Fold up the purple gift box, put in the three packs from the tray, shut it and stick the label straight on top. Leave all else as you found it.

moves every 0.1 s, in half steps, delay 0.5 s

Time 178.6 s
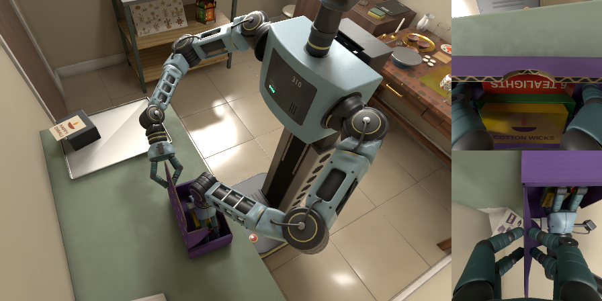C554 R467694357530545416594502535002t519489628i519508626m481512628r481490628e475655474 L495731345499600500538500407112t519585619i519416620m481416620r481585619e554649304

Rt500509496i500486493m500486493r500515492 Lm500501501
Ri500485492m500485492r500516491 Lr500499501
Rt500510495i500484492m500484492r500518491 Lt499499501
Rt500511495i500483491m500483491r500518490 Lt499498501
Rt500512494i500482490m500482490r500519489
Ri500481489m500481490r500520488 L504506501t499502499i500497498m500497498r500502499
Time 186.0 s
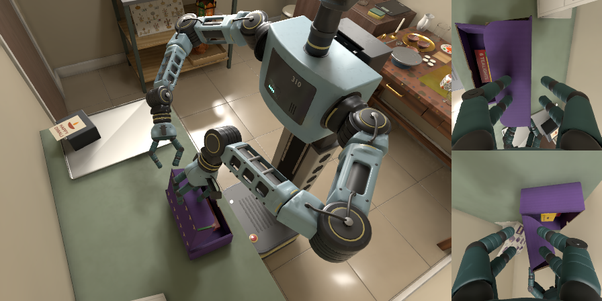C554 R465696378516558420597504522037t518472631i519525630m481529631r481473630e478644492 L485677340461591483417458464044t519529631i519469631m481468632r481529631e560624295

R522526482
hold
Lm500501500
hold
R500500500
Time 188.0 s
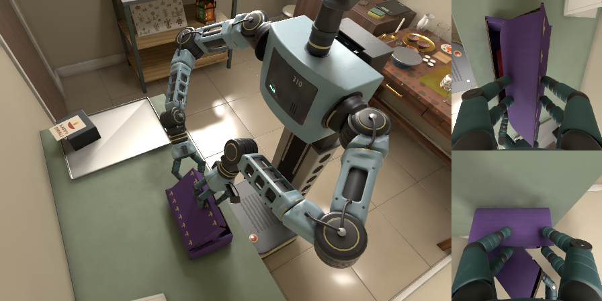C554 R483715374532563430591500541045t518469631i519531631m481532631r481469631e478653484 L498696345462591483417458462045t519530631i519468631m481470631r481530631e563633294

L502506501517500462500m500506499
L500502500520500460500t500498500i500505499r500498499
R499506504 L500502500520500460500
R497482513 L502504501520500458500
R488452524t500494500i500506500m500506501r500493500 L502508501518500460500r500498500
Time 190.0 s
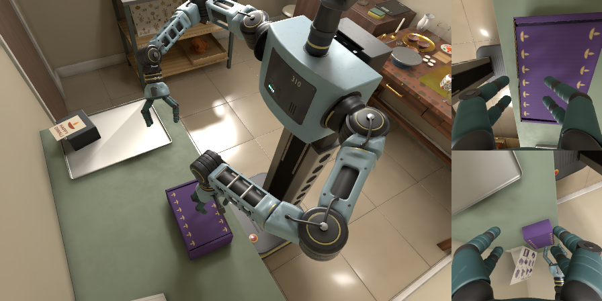C554 R454689423518580443598483508081t518452631i519548631m481548631r481451631e489629512 L502702345509600504407510464062t519539632i519461631m481462631r481539631e557635298

R498492660534534489500e550478524 L493498440502578506500
R509494659534536489500e554478523 L492498438502578506500
R519494658534536489500e555474521 L492500438502578506500
R525496659534536489500 L492500438502578506500
R531496657532534489500 L491500440502578506500
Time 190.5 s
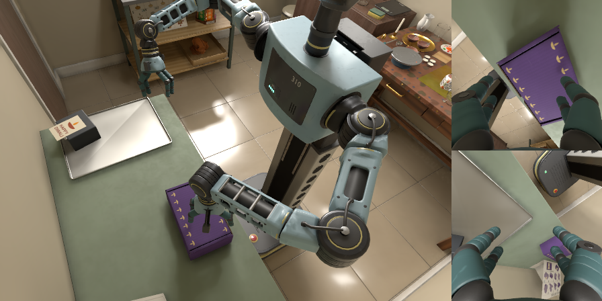C554 R447686456513590459595477478081t518452631i519548631m481548631r481451631e501621520 L501698332507600502401507515104t519560632i519440631m481440631r481560631e563630294

R531498657527528491500 L491498440500578506500
R531498649521520492500 L491498442500574506500
R523498605514512496500 L496498460502552506500
R515500556
L502500493
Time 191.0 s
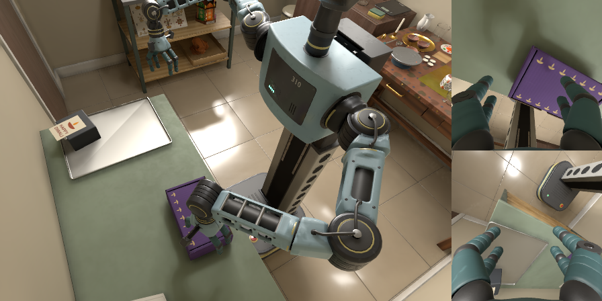C554 R449685491512597478583478449081t518452631i519548631m481548631r481451631e513615525 L499698318504600500426502567104t519560632i519440631m481440631r481560631e567629292

hold
hold
hold
B499498503
B496495510
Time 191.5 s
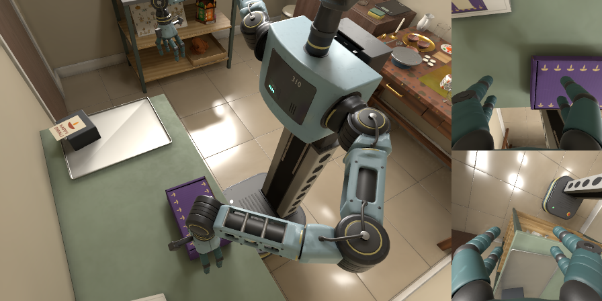C554 R454685514514598487576481437081t518452631i519548631m481548631r481451631e520611526 L497697310500600501458499591104t519560632i519440631m481440631r481560631e570629291

B493491519
L502498501498500501500 B490487527
B487483533
B484479540
B482475547
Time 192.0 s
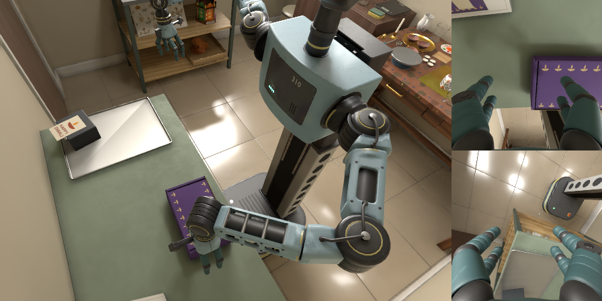C554 R454685514514598488576482437081t518452631i519548631m481548631r481451631e520611526 L497697309500600501458499591104t519560632i519440631m481440631r481560631e570629291

B480472554
B478469560
B477466566
R502498501 B475463571
B473461575
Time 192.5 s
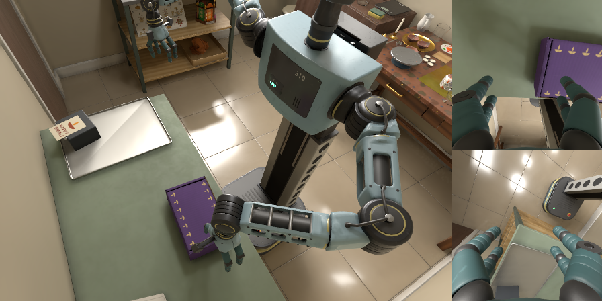C554 R445685509515598490583482447081t518452631i519548631m481548631r481451631e510610529 L512697311500600500448500585104t519560632i519440631m481440631r481560631e584629300

B472459579
B471458582
B470456584
B470455586
B470454587
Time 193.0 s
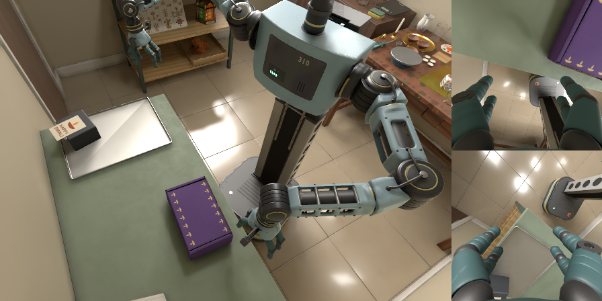C554 R428685497517598494593482467081t518452631i519548631m481548631r481451631e488611531 L539697320500600500429500571104t519560632i519440631m481440631r481560631e611629325

B469454588
B469454587
B470455586
B470456584
B471457582
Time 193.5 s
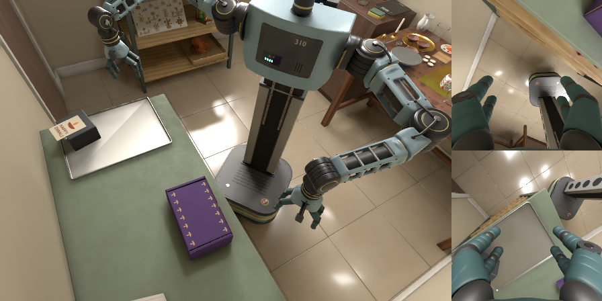C554 R411685476518598499598482497081t518452631i519548631m481548631r481451631e459611527 L571697340500600500411500546104t519560632i519440631m481440631r481560631e638629365

B472459579
B473461576
B474463571
B476466566
B478469560
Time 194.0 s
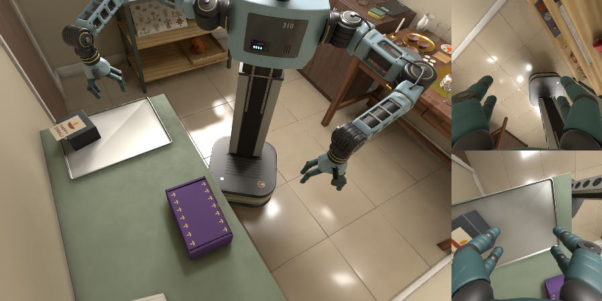C554 R402685450518598505594482527081t518452631i519548631m481548631r481451631e431611513 L595697370500600500401500517104t519560632i519440631m481440631r481560631e651629415

B480472555
B483475549
B485479542
B487483534
B489487526
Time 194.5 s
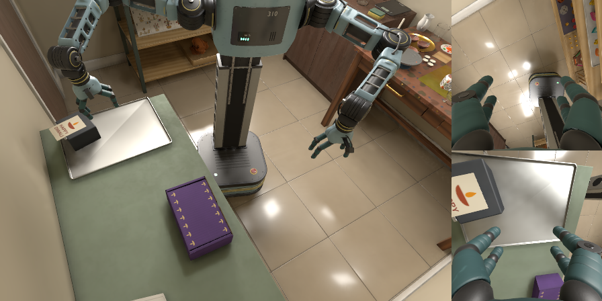C554 R400685427516598509584482551081t518452631i519548631m481548631r481451631e412611495 L608697399500600500400500491104t519560632i519440631m481440631r481560631e650629459

B493490519
B496494512
hold
hold
hold
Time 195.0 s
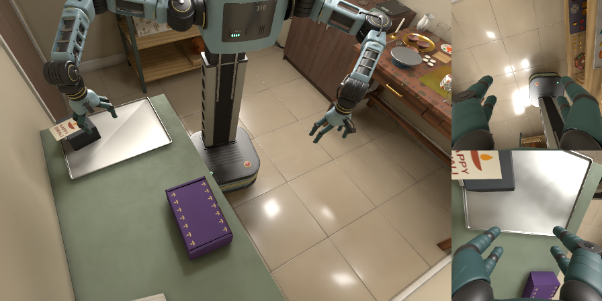C554 R402685413514598512575482563081t518452631i519548631m481548631r481451631e403611481 L611697418500600500403500475104t519560632i519440631m481440631r481560631e643629485

hold
L499498504
hold
hold
hold
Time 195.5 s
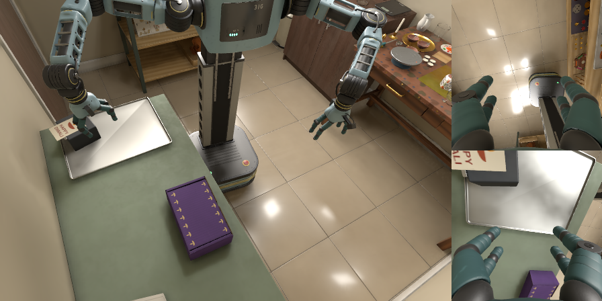C554 R403685410514598512573482565081t518452631i519548631m481548631r481451631e401611477 L612697421500600500404500472104t519560632i519440631m481440631r481560631e641629491

R459502517
R415508532
R382512545
R372514550
R372514548501498502500
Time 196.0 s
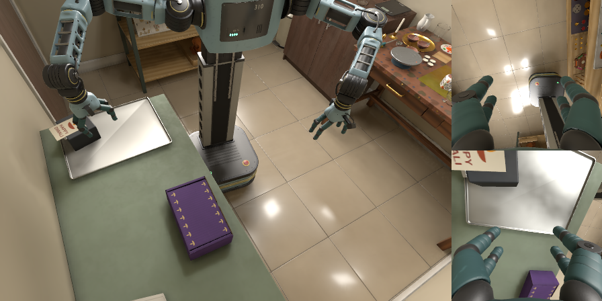C554 R403685410514598512573482565081t518452631i519548631m481548631r481451631e401611477 L612697422500600500404500472104t519560632i519440631m481440631r481560631e641629491

R373518546
R380534540
R391548533
R425540522
hold
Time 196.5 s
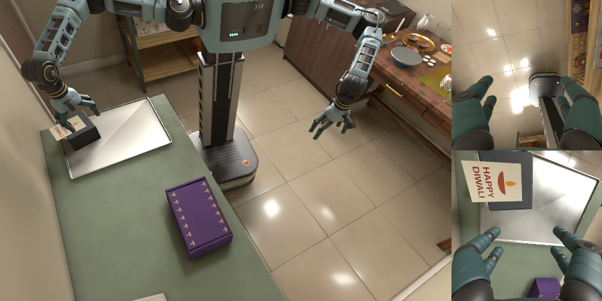C554 R383688417515598512573481565081t518452631i519548631m481548631r481451631e401610479 L612697422500600500404500472104t519560632i519440631m481440631r481560631e641629491

R491504504
hold
hold
hold
hold
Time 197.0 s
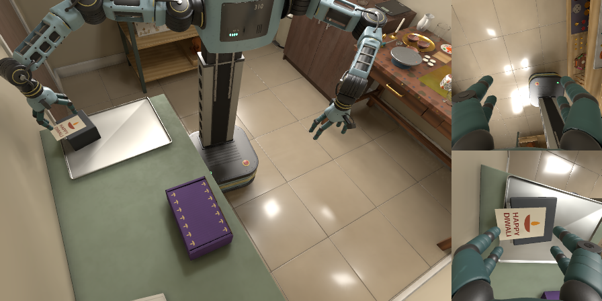C554 R361695424514598512573481566081t518452631i519548631m481548631r481451631e401615472 L612697422500600500404500472104t519560632i519440631m481440631r481560631e641629491

R487524491
R477546483
R478564481
R487564489
R495556497
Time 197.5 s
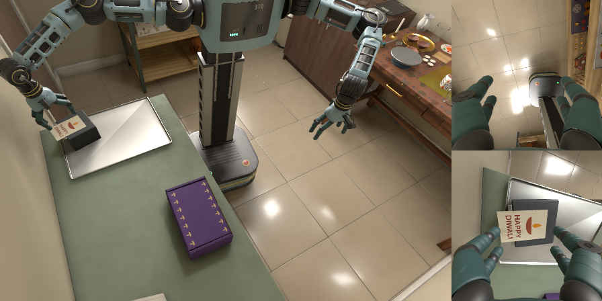C554 R360695425513598513573482566081t518452631i519548631m481548631r481451631e401616472 L612697422500600500404500472104t519560632i519440631m481440631r481560631e641629491

R499544504499500502500
R507526511
R512510515
R514492513
R511480510i500499500m500499500r500501500
